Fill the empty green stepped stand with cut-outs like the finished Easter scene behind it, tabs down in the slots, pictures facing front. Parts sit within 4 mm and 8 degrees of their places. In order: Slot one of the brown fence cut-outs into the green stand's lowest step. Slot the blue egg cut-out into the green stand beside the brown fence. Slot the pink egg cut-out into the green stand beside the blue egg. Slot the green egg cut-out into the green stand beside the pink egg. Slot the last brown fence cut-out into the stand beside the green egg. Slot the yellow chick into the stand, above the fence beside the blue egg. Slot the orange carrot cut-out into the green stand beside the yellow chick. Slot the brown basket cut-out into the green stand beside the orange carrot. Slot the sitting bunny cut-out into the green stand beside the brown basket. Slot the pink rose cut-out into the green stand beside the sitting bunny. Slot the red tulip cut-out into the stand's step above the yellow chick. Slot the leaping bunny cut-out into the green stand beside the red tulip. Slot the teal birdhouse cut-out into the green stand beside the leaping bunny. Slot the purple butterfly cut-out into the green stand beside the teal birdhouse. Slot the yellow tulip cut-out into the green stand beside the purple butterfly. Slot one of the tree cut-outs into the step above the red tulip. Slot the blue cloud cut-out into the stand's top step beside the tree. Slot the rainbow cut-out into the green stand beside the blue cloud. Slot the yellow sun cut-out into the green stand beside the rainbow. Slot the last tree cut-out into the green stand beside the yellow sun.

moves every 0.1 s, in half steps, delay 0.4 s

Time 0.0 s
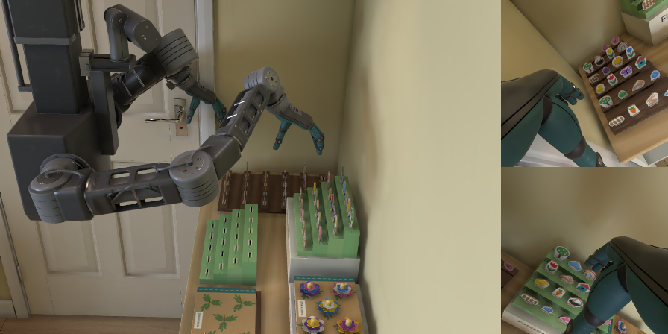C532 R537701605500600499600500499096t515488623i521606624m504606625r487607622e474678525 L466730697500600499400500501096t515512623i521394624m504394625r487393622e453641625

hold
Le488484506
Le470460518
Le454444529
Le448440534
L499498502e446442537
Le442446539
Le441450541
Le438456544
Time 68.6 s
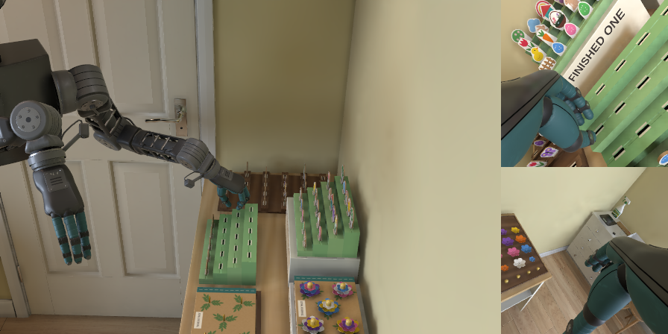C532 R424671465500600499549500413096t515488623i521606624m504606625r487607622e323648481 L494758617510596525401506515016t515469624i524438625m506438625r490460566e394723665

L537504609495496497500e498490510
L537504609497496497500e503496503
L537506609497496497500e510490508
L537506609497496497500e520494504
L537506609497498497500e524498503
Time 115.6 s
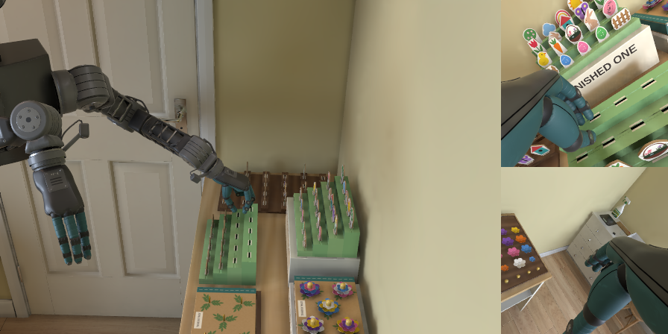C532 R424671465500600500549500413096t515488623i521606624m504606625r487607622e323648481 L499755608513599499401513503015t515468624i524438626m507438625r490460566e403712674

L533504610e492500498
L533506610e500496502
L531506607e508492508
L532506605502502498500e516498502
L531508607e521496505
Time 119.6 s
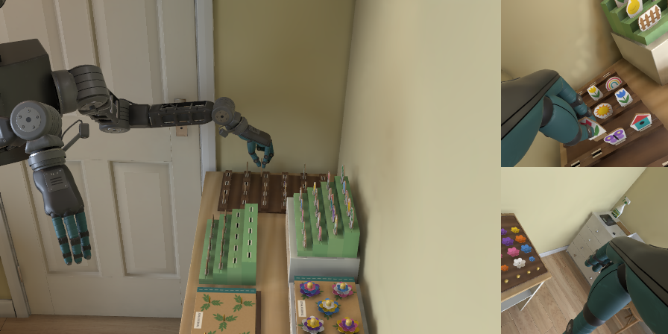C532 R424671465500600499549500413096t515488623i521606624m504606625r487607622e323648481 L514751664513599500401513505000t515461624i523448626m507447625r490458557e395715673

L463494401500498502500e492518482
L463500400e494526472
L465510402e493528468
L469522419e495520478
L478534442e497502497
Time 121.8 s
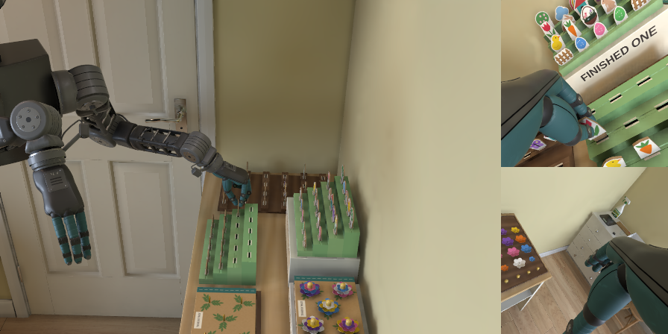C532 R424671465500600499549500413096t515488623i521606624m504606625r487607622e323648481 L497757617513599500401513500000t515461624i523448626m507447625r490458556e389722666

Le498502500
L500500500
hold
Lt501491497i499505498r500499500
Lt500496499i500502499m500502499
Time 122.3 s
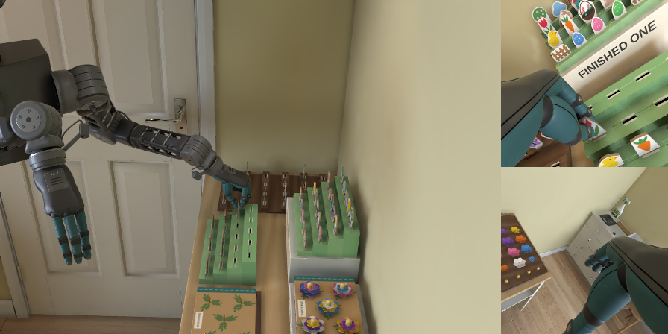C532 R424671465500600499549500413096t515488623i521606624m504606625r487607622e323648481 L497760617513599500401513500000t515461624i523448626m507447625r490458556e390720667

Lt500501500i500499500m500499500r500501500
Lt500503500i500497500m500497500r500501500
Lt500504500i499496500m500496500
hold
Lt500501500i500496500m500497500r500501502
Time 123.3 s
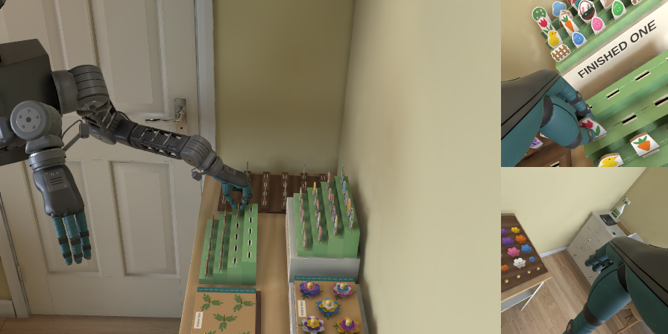C532 R424671465500600499549500413096t515488623i521606624m504606625r487607622e323648481 L497760617513599500401513500008t514465624i523443626m507443626r490458556e389720667

L498490502t501503500i500497500m500497500r500500502
L500478502t501504500i500496500m500496500
L500464502r500500501
L501456513t500502500
L505460534
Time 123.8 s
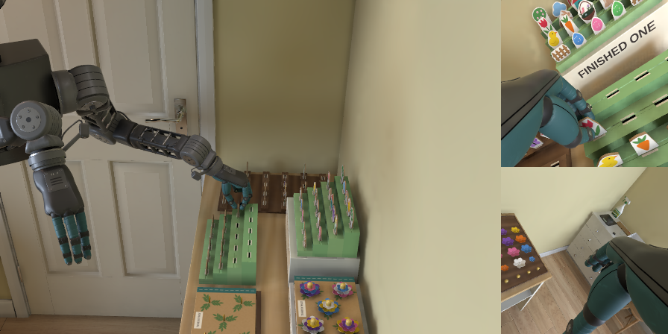C532 R424671465500600499549500413096t515488623i521606624m504606625r487607622e323648481 L497760617513599500401513500007t514464624i524442626m507442626r490460565e389720667

L507478561500502500500
L510498584e474460533
L510518601500504500500e470454534
L511528607500504500500e473456531
L511532607500504498500
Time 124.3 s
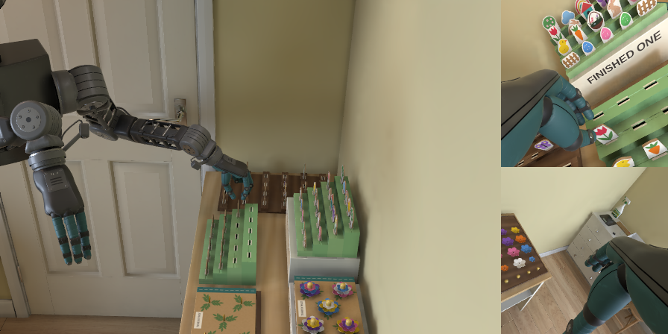C532 R424671465500600499549500413096t515488623i521606624m504606625r487607622e323648481 L497751620513599500401513500015t515468624i524438626m507438626r490460566e390718670

L511534605500504498500e481482510
L510532592e488500497
L510530576500502500500e493518486
L505524550e497518487
L503518531
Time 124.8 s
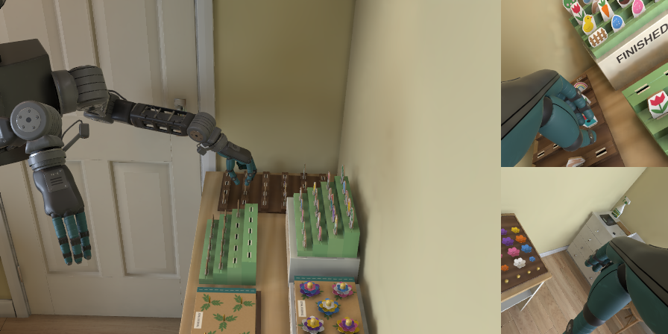C532 R424671465500600499549500413096t515488623i521606624m504606625r487607622e323648481 L500755645513599500401513503015t515468624i524438626m507438626r490460566e384707678

L501510515
L501504506
hold
hold
L500514498
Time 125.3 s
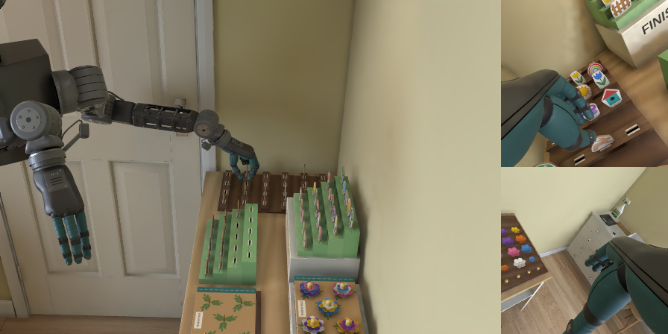C532 R424671465500600499549500413096t515488623i521606624m504606625r487607622e323648481 L502762662513599499401513505015t515468624i524438626m507438626r490460566e382709676

L502530498
L500542498
L500544498500502500500t500494500i500507500m500506500
L500536498
L500524498i500507500m500506500
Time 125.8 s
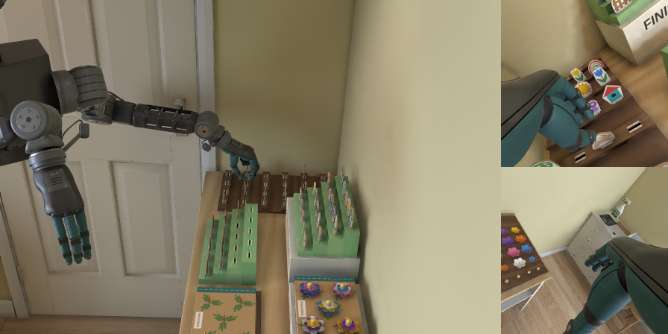C532 R424671465500600499549500413096t515488623i521606624m504606625r487607622e323648481 L502765663513599500401513505015t515468624i524438626m507438626r490460566e382709676

L500510500t500495500i500507499m500506500
Lt500495500m500506500
Lt500499499i499503499m500501499
Lt500495498i499503499m499502498r500500499
L500502500t501490496i498505498m499503497r500500497
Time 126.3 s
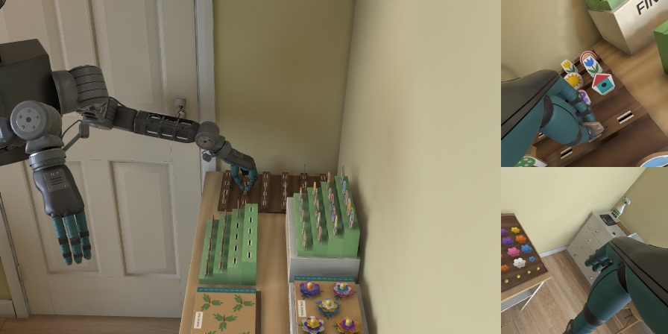C532 R424671465500600499549500413096t515488623i521606624m504606625r487607622e323648481 L502773662513599499401513506003t515462625i524445626m507444626r490460566e383712674

Lt501487496i498506498m499505498
L502498500t501488496r500500497
L500490500m500505498r500500497
L500476500
L500454498r500500497
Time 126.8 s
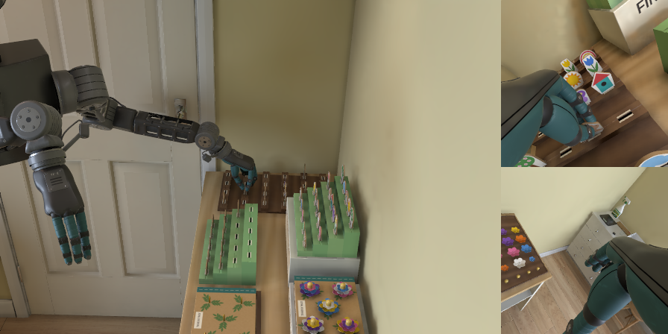C532 R424671465500600499549500413096t515488623i521606624m504606625r487607622e323648481 L502774663513599500401513506000t515461624i524448626m506447625r490460564e383712674

L500432490
L497418469r500499497
L494414443
L493424421498498500500
L492438406r500499498
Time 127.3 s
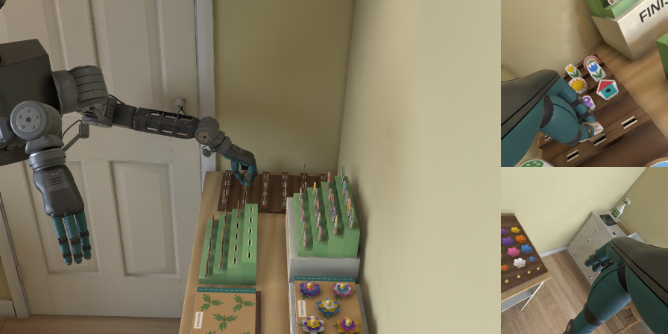C532 R424671465500600499549500413096t515488623i521606624m504606625r487607622e323648481 L502767662513599500401513506000t515461624i523447626m507447625r490459560e383711675

L491452395500498500500
L491460392500498500500
L490466387500496500500
L490470387
L490482389500498502500
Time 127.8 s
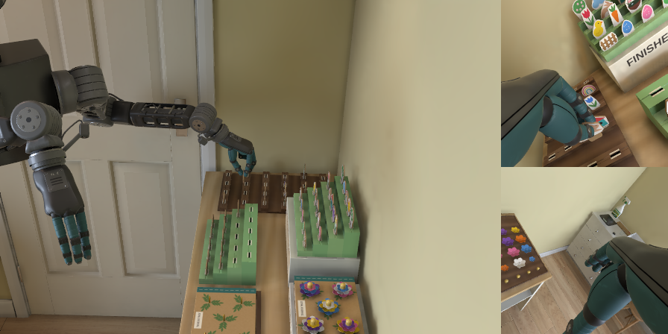C532 R424671465500600499549500413096t515488623i521606624m504606625r487607622e323648481 L500748645514599499401514504000t515461624i523447626m507447625r490458557e383711675

L491498395e551528472
L493526410e537526471
L495552429500498500500e517526471
L495570456e497522477
L495570476
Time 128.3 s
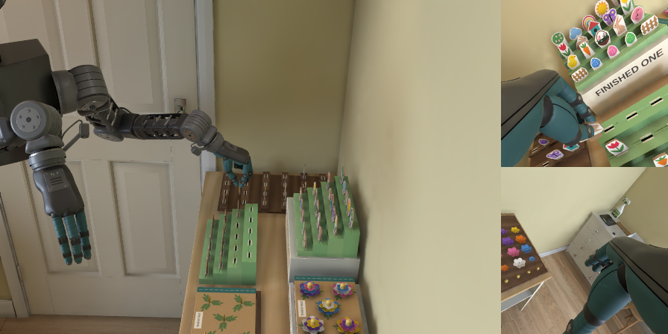C532 R424671465500600499549500413096t515488623i521606624m504606625r487607622e323648481 L497741616513599499401513502000t515461624i523447626m507447625r490458556e393719669

L498556491
L500536498
L502516500
hold
hold
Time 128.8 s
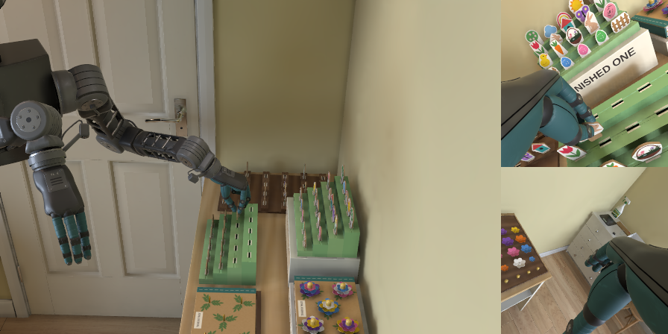C532 R424671465500600499549500413096t515488623i521606624m504606625r487607622e323648481 L496755603513599500401513501000t515461624i523447626m507447625r490458556e397725662

hold
L500500500
L500502498500498500500
L500504498
L500506498500498500500
L500510500
L500512500
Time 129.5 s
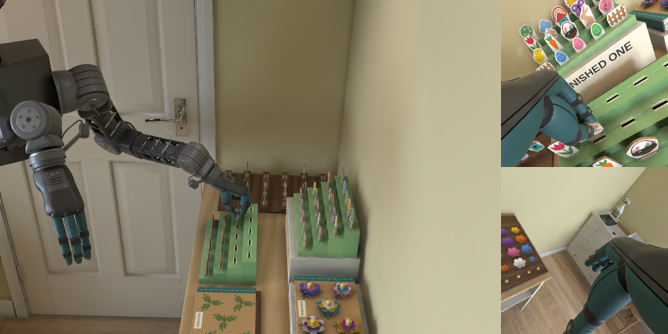C532 R424671465500600499549500413096t515488623i521606624m504606625r487607622e323648481 L496758603513599500401513501000t515461624i523447626m507447625r490458556e395726661

L500512500
L500512500
L500512500
L500508500
hold
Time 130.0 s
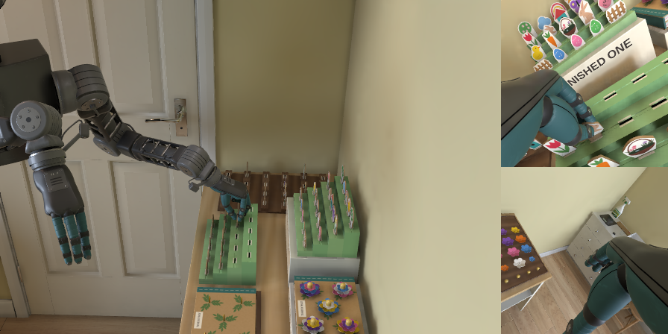C532 R424671465500600499549500413096t515488623i521606624m504606625r487607622e323648481 L496760602513599500401513499000t515461624i523447626m507447625r490458556e395727660

hold
Lt501493498i500504499m499503499r500499500
Lt500499500i500501500m500501500r500499500
Lt500502500i500498500m500498500r500501500
Lt500504500i500496500m500496500r500501500
hold
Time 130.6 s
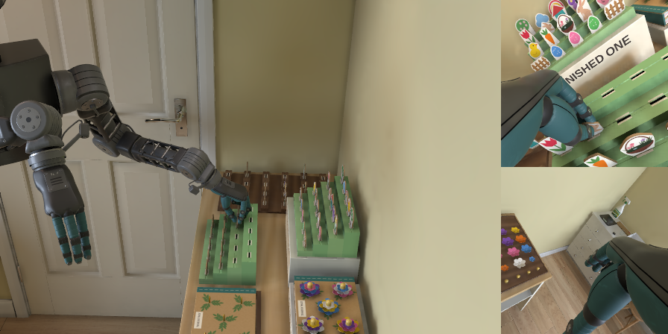C532 R424671465500600499549500413096t515488623i521606624m504606625r487607622e323648481 L496762602513599500401513499000t515461624i523447626m507447625r490458556e394727660

Lt500502500i499496500m500497500
Lt500499500i499497500r500501505
Lt500499500r500502506
Li501500500r500501508
L498500502
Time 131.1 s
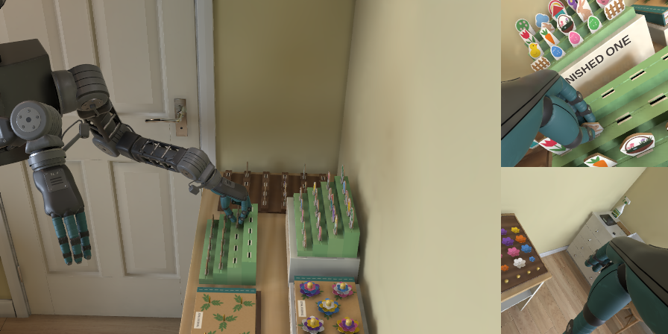C532 R424671465500600499549500413096t515488623i521606624m504606625r487607622e323648481 L496762602513599500401513499006t515465624i524444626m506443626r490458556e394727660

L498498502r500500504
L498492502
L498484500t500504500i500496500m500496500
L500470500
L501458504t500504500
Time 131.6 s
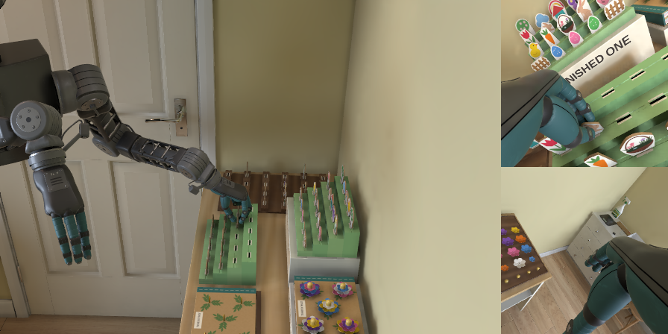C532 R424671465500600499549500413096t515488623i521606624m504606625r487607622e323648481 L496762603513599500401513499007t515464624i524442626m507442626r490460564e394727660

L507448514e515486518
L516454530500502500500
L527468555
L534488575500502500500
L540508587500504500500i500500499
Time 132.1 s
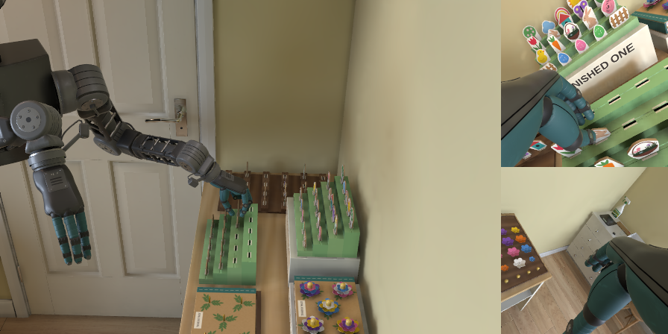C532 R424671465500600499549500413096t515488623i521606624m504606625r487607622e323648481 L496755603513599500401513499015t515468624i524439626m507438626r490460566e395726661

L543522592
L545530594500504500500e500472529
L543532592e504472528
L543534592500504498500
L539534582
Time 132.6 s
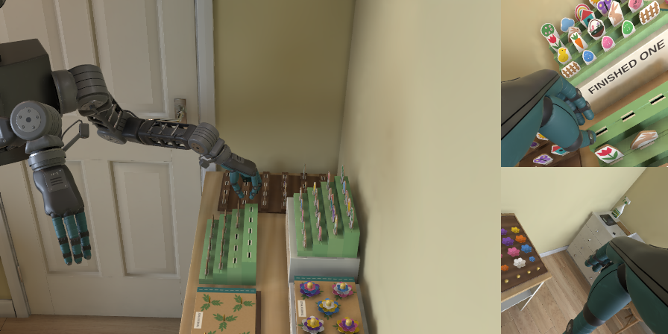C532 R424671465500600499549500413096t515488623i521606624m504606625r487607622e323648481 L504751620513599499401513502015t515468624i524439625m507438626r490460566e396720667

L531530571
L525524553
L515518534500500500500
L509512516
L503506507
